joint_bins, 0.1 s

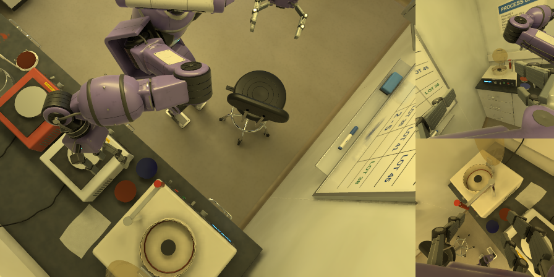R joints 147 33 73 118 78 102 -68, 308 -542 441, 47 -17 -87, -76 -58 -30, 90. L joints 54 79 23 132 -66 53 5, 432 95 535, 42 -89 -17, -90 -43 -1, 128. Torso joints 452. Camera 600 -417 1285, -13 16 -98, 75 66 0

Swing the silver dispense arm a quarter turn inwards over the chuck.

126 128 139 124 132 122 146 179 127 127 127 128 127 128 127 255 129
